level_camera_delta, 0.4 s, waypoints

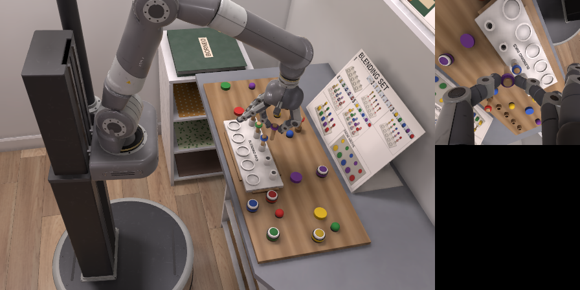R 247 927 964, -3 100 2, -92 -4 40, 20, tips 0 -23 175, 30 108 170, 0 21 177, -30 98 175. Base. Camera 1098, 5 73 68, 100 -7 0

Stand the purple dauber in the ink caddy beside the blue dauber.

R494524462499499501486t500510497i500500500m500485495r500500500 B500500501
